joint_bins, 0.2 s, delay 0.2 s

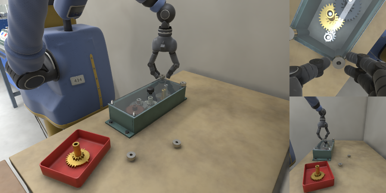R joints 147 2 -107 113 -50 45 2, 480 208 925, 0 -1 -100, -88 -47 0, 29, tips 0 -27 176, 15 26 178, -15 25 178. Torso joints 354. Base. Camera 1000 -501 1283, -58 65 -48, 74 67 0

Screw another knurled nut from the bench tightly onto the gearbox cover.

136 125 120 129 143 130 55 49 128 128 128 128 128 128 128 128 128 128 128 128 128
